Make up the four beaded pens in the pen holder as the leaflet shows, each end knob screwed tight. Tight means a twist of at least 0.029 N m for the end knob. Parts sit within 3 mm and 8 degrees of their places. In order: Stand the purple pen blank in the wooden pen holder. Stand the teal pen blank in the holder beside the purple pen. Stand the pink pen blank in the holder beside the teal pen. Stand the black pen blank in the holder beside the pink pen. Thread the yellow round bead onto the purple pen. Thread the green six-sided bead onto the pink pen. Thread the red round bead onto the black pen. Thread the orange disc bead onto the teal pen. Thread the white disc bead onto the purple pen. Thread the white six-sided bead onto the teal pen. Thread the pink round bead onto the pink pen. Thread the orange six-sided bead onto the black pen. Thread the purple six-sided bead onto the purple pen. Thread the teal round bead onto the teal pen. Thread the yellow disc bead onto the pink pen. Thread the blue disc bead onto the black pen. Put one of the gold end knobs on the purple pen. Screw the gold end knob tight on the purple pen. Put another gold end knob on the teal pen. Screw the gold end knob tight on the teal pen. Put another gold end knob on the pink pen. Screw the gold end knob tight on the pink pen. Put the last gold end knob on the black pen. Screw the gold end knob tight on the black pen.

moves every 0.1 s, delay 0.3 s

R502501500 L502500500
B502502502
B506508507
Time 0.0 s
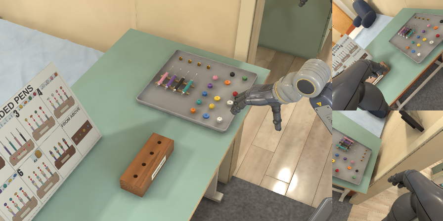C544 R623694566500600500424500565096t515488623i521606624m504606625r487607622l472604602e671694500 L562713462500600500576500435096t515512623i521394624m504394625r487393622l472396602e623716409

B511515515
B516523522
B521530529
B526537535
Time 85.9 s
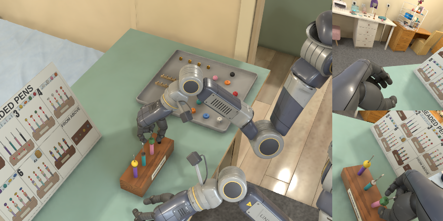C544 R488749475499600501401499487014t516526624i515568626m506542572r490542563l478540557e573747471 L484738407432557546556500583025t515473624i521434625m504433625r488433622l473431609e590758376

R508456508500499500500r500499501
R521469521500496500500r500499501l501499501e482487500
R532487533500493499500
R534497536500492499500
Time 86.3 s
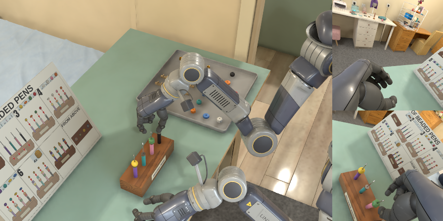C544 R489737475499600501401499487014t516526624i515568626m507543574r490541565l478540558e567743470 L484738407432557546556500583025t515473624i521434625m504433625r488433622l473431609e590758376

R531500534500493500500e498502510
R527501531500494500500e495489485
R523504525500495500500e490473459
R520506518500495499500e488465455
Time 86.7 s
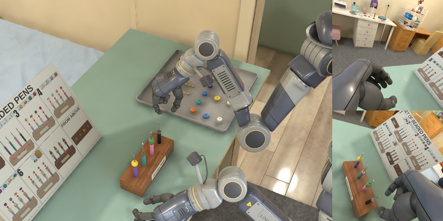C544 R501730489499600501402499478014t516526624i515568626m507543574r490541566l479539559e563741473 L485738407432557546556500583025t515473624i521434625m504433625r488433622l473431609e590758376

R519507516501496498500e487464466
R519507518501496499500e485464476
R525512527501494499500e479458483
R532518534500492499500e471451494
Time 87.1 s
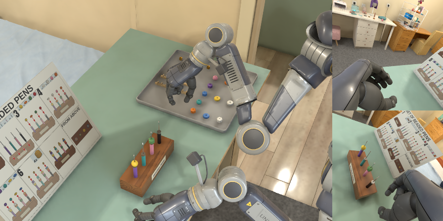C544 R511732499499600500404499471014t515526624i515568626m507543574r490541566l479539559e560733461 L484738407432557546556500583025t515473624i521434625m504433625r488433622l473431609e590758376

R536522537500492500500e467451510
R536524537501491500500e466456526
R536525538501491499500e467463539
R535525538501491499500e472472550
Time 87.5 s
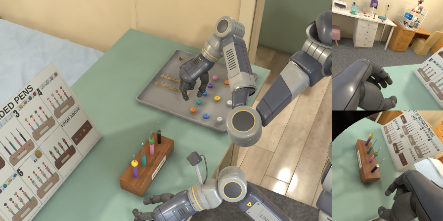C544 R522738511499600500407499462014t515526624i515568626m507544574r490541566l479539559e551715454 L484738407432557546556500583025t515473624i521434625m504433625r488433622l473431609e590758376

R535524537501491499500e479481557
R535524537501491500500e485489559
R536525537500491500500e491497561
R536525537500492499500e497499560
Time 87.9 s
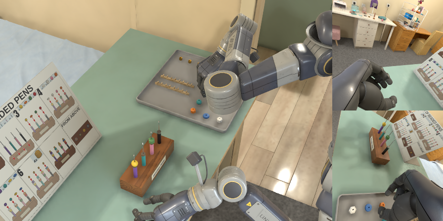C544 R538748527500600500413500450014t515526624i515568626m507544574r490541566l479539559e538699470 L484738407432557546556500583025t515473624i521434625m504433625r488433622l473431609e590758376

R535524536501492499500e503495560
R534523535501492500500e507491558
R527519528501493500500e510491548
R519513520501495500500e509492533
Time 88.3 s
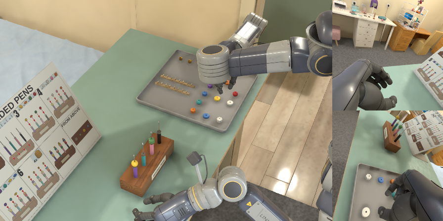C544 R553759543500600500420500440014t515526624i515568626m507544574r490541566l479539559e534697497 L484738407432557546556500583025t515473624i521434625m504433625r488433622l473431609e590758376

R511507510e505496516
Re501497504
R501500499500500499500
hold
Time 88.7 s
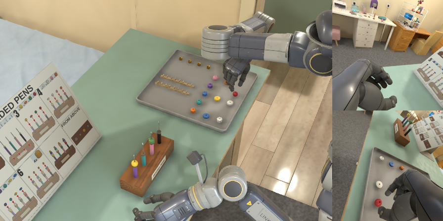C544 R564766554499600500426500433014t515526624i515568626m507544574r490541566l479539559e537694518 L485738407432557546556500583025t515473624i521434625m504433625r488433622l473431609e590758376

hold
hold
hold
R500500498
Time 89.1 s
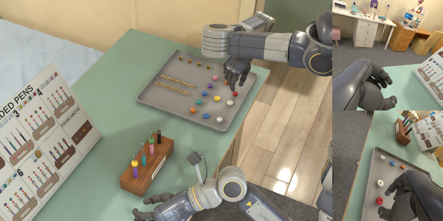C544 R564766554500600500426500433014t515526624i515568626m507544574r490541566l479539559e538693519 L484738407432557546556500583025t515473624i521434625m504433625r488433622l473431609e590758376

hold
hold
hold
R499509498e500496501
R497516497500499501500e500493503
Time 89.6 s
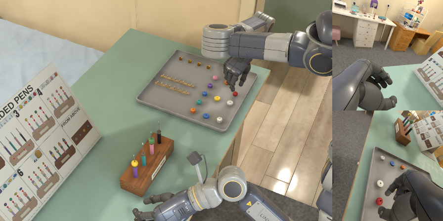C544 R564766554500600500426500433014t515526624i515568626m507544574r490541566l479539559e538693519 L484738407432557546556500583025t515473624i521434625m504433625r488433622l473431609e590758376

R498517497e500497502
R500514498e501502502
R501509499
hold
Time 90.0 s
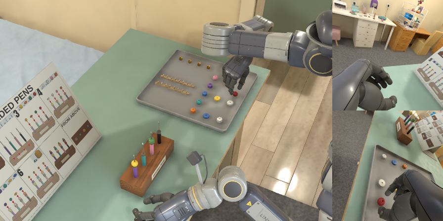C544 R563770553500600500427500432014t515526624i515568626m507544574r490541566l479539559e538692520 L484738407432557546556500583025t515473624i521434625m504433625r488433622l473431609e590758376

hold
Rt500504500i501494500
R500500499t500505500i501493500
Ri501493500
Rt500504500i501493499
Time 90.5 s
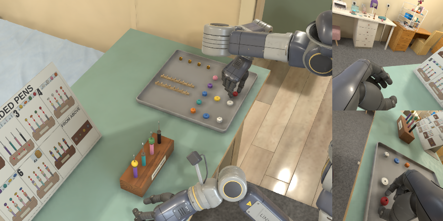C544 R563773553500600500427500432014t515526624i515568626m507544574r490541566l479539559e538693521 L485738407432557546556500583025t515473624i521434625m504433625r488433622l473431609e590758376

Rt499504500i500493500
Rt500503499i501495499
R501499500t500505498i501495498m500500497r500500498l500500498
R501491500r500500497
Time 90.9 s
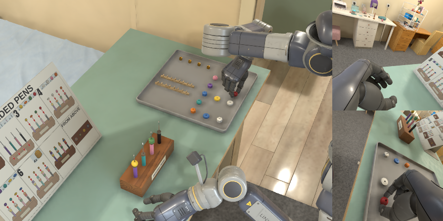C544 R562773553500600500427500432007t516531624i516561626m507544574r490541566l479539559e538693520 L484738407432557546556500583025t515473624i521434625m504433625r488433622l473431609e590758376

R499482498501501500500m500500497l500500497
R492477489500503500500t501505499m500500497r500500497
R483475480500505500500
R475476473500507500500m500500497r500501498l500501498e489471461
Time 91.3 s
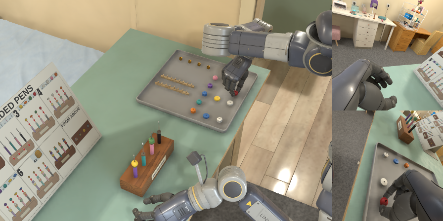C544 R562771553500600500427500432006t515531624i516559626m507544572r490541564l479539558e538692520 L484738407432557546556500583025t515473624i521434625m504433625r488433622l473431609e590758376

R469478468500508500500e492469454
R468478467500509500500e496469450
R468478467500509500500e501470448
R468478467499509500500e506470447
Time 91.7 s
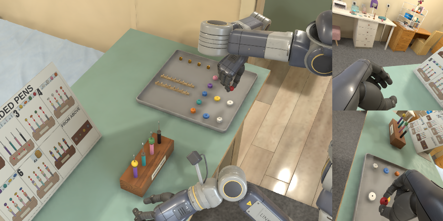C544 R557762547500600501423500436006t515531624i516559625m507544569r490541561l479539556e534683509 L485738407432557546556500583025t515473624i521434625m504433625r488433622l473431609e590758376

R468479467499509500500e512471447
R468478467500508501500e517473445
R468478467500508501500e522474446
R468478467500509500500e526484445
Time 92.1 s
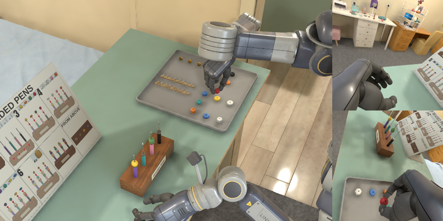C544 R540751531500600500414500449006t515531624i516559625m507544568r490541561l478540554e534670486 L484738407432557546556500583025t515473624i521434625m504433625r488433622l473431609e590758376

R469479467500509500500e526506443
R468480467500509501500e527521444
R467481467500509501500e528529450
R466485466500509500500e528525460
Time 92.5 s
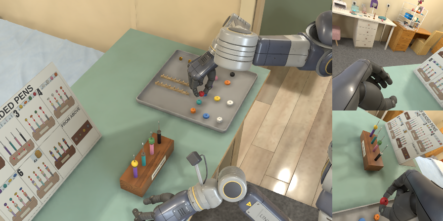C544 R526741517500600500408500460006t515531624i516559625m507544568r490541561l478540554e543660463 L484738407432557546556500583025t515473624i521434625m504433625r488433622l473431609e589758375

R465490465500509500500
R466496465500509501500
R468500467499509501500
R475502474499507500500
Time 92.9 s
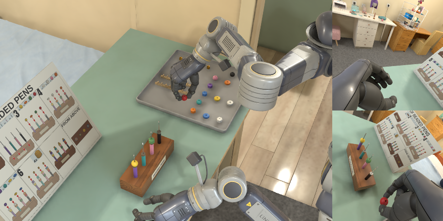C544 R513733504500600501404500471006t515531624i516559625m507544568r490541561l478540554e555671441 L484738407432557546556500583025t515473624i521434625m504433625r488433622l473431609e589758375

R483502482500505500500e509502493
R492501492e505497497
R499501498e501498500
R501501501t502505499i500496499m500500499r499500499
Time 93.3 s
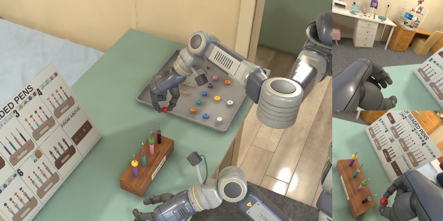C544 R497731488500600500401500485006t515531624i516559625m507544568r490541561l478540554e564674433 L484738407432557546556500583025t515473624i521434625m504433625r488433622l473431609e590758376

R501500501500500501500
hold
R501502501500500500500
R500508501501500498500
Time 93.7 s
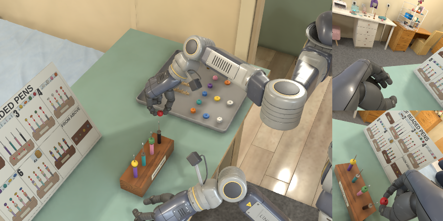C544 R494732486500600501401500487006t516531624i516559625m507544568r490541560l478540554e565674432 L484738407432557546556500583025t515473624i521434625m504433625r488433622l473431609e589758375

R498514500502500496500
R498515500502500496500
R499513501501500497500
R500513501
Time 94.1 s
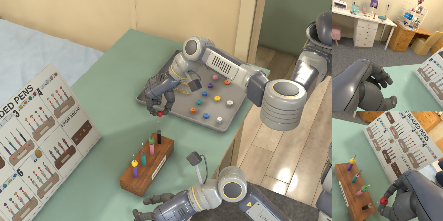C544 R494733486501600501401501487006t517531624i516560626m507544567r490541560l478540554e565675432 L484738407432557546556500583025t515473624i521434625m504433625r488433622l473431609e589758375

R501514501
R502517501t499505499e498505501
R502520500
R501521500
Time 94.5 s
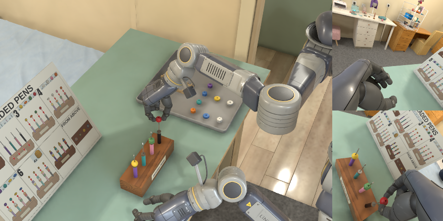C544 R493739486506600503401506487006t517531624i516560626m507544567r490541560l478540554e564678432 L484738407432557546556500583025t515473624i521434625m504433625r488433622l473431609e589758375

R501518500
R501511501
hold
hold
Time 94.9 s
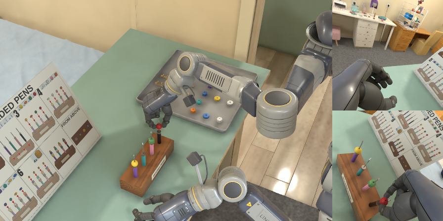C544 R493746486506600503401506487006t516531624i516560626m507544567r490541560l478540554e563682432 L484738407432557546556500583025t515473624i521434625m504433625r488433622l473431609e589758375

Rt500503499i500497499
Rt500501500i500499500
Rt500499500i500501500
Rt500498500i500502500
Rt500497500i499504500
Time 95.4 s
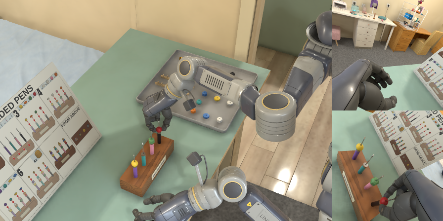C544 R493749486506600503401506487007t516530624i515560626m507544567r490541560l478540554e563684432 L484738407432557546556500583025t515473624i521434625m504433625r488433622l473431609e589758375

Rt500496500i499505500
Ri500506500m500500502r500500502l500500502
Rt500499500i500504500m500499504
Rm500498504l500500503
Rm500499504r500500502
R501499501
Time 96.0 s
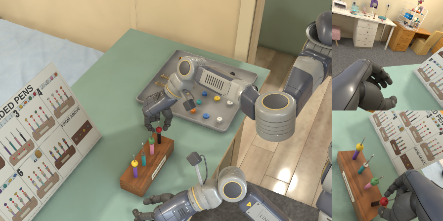C544 R493749486506600503401506487012t515527625i515564626m507544567r490541560l478540554e563684432 L484738407432557546556500583025t515473624i521434625m504433625r488433622l473431609e589758375

R501491501r500500502l501500501
R501481501m499501501r500500502e500485501
R501470500m499501501 Le497499498
R501462500l500499501
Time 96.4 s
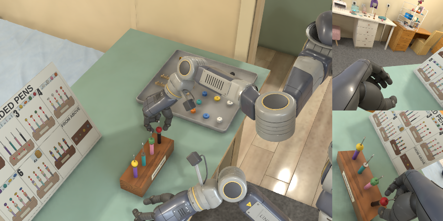C544 R493749486506600503401506487014t515526625i515567626m507542572r490541563l478540557e563684432 L484738407432557546556500583025t515473624i521434625m504433625r488433622l473431609e589758375

R502467501m500501501r500499501
R502478501
R501489501r500499501l501500501
R500497500l501500501
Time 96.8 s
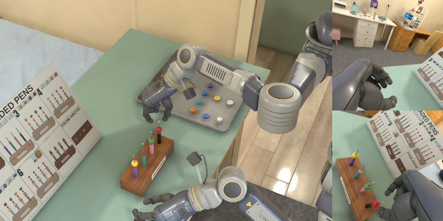C544 R493737486505600503401506487014t515526625i515568626m506543573r490541565l479540558e564676432 L484738407432557546556500583025t515473624i521434625m504433625r488433622l473431609e589758376

hold
hold
hold
hold
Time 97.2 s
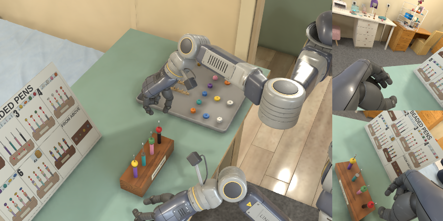C544 R493730486506600503401506487014t515526625i515568626m506544574r490540566l479539559e564674432 L484738407432557546556500583025t515473624i521434625m504433625r488433622l473431609e590758376

R502501501
R502501502
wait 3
Rt500499500i500502500
Rt499491502i499511502
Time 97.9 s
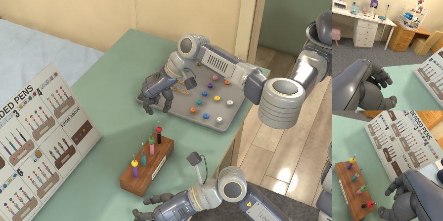C544 R493731486506600503401506487014t515526625i515568626m506544574r490540566l479539560e564674432 L484738407432557546556500583025t515473624i521434625m504433625r488433622l473431609e590758376

Rt499477502i499524501
Rt500468499i500531498
Rt501470497i501527496
hold
Rt500491498
hold
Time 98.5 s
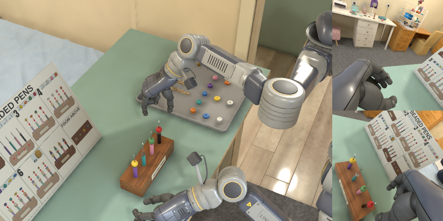C544 R493731486506600503401506487037t514512627i514584628m506544574r490540566l479539560e564674432 L484738407432557546556500583025t515473624i521434625m504433625r488433622l473431609e590758376

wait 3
R502501502t500501500i500498501
R508501509t500509502i500485502
R515501519t500512501i500483498
R523501530499501501500t500514500i500486497e489495509
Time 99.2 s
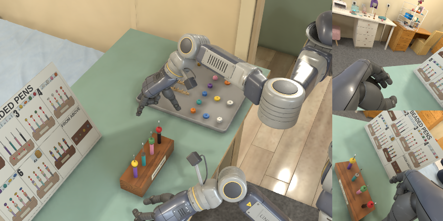C544 R493731486506600503401506487072t515488623i515606624m506544574r490540566l479539560e564674432 L484738407432557546556500583025t515473624i521434625m504433625r488433622l473431609e590758376

R529503539t500512495i500490487e484491514
R533507542t500511489i501489484
R533512542500501500500t501512484i501489487
R531518541500502501500t501510487i501490494
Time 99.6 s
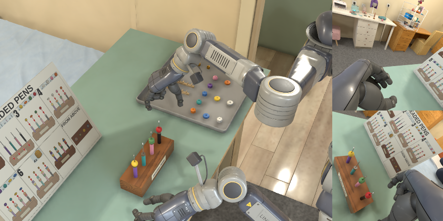C544 R499731494505600503401505488052t515500624i516588623m506544574r490540566l479539560e562673434 L484738407432557546556500583025t515473624i521434625m504433625r488433622l473431609e590758376

R531522540t501512492i501491499e472506531
R531523539499501500500t501511497i501495500
R530524539499501501500t500503499i500497499
R530524539500501501500t499499499i500497499m500500498r500500498l500500498
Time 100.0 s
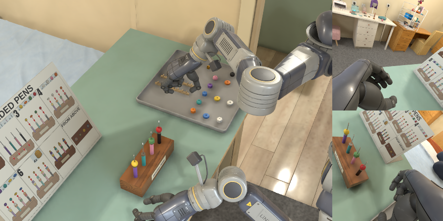C544 R511734509504600502401504489032t516513612i516576608m506544574r490540566l479539560e552674444 L484738407432557546556500583025t515473624i521434625m504433625r488433622l473431609e590758376

R530524539500502500500t500500499i500499500m500499500r501500500l500499500e477515547
R530525539t500502500m500500501l500500501e480517551
R530525538499501501500t501503500r500500501l500500501e485520556
R530525538i500497499m500500499r499500499l500501499e490521556
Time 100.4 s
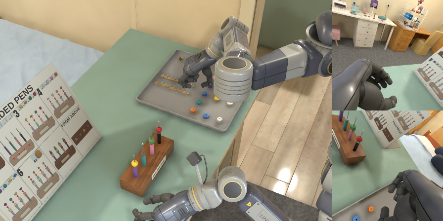C544 R526745528503600502400503491019t517522607i517569607m506544574r490540566l479539559e540679461 L484738407432557546556500583025t515473624i521434625m504433625r488433622l473431609e590758376

R530524538500501501500t501502500i499500500m500499500r499500500l501500500e496521556
R530524538500502501500t500502499i500498499m500500499l500500499e501521554
R530524538t500501500i500501501m500500501r500500501l500500501e506521553
R529524537500501501500e510520550
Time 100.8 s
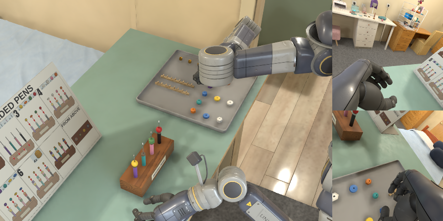C544 R539756545502600500400502493017t517524606i517568607m506544574r490540566l479539560e533688485 L484738407432557546556500583025t515473624i521434625m504433625r488433622l473431609e590758376

R528523535e513519545
R523518528500501500500e512514534
R516512519
R508506509
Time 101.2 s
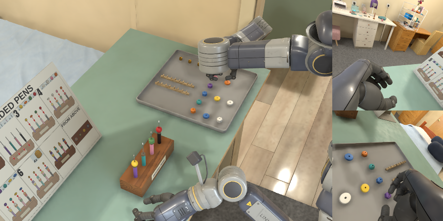C544 R551766562501600500400501495015t517526606i517568608m506543574r490540566l478539560e535697509 L484738407432557546556500583025t515473624i521434625m504433625r488433622l473431609e590758376

hold
hold
hold
hold
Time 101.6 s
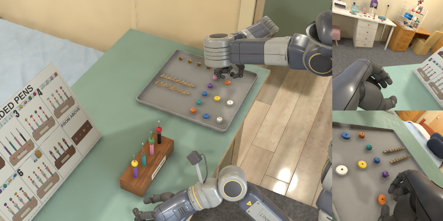C544 R558772571500600499400500495015t517526606i517568608m506543574r490540566l478539560e540702520 L485738407432557546556500583025t515473624i521434625m504433625r488433622l473431609e589758375

hold
R500500499
R500499498
hold
hold
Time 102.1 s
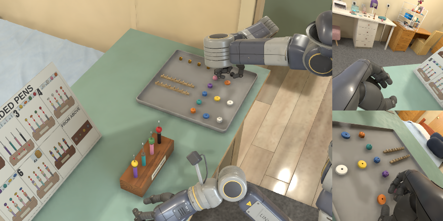C544 R558772571501600500400501495015t517526606i517568608m506543574r490540566l478539560e540702520 L484738407432557546556500583025t515473624i521434625m504433625r488433622l473431609e589758375

hold
R499509499500501501500
R497516499
R498518499
R500515499
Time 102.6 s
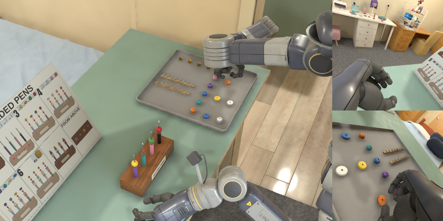C544 R558772571501600500400501495015t517526606i517568608m506543574r490540566l478539560e540702520 L484738407432557546556500583025t515473624i521434625m504433625r488433622l473431609e589758375

R501508499
hold
Rt500505500i500496500
hold
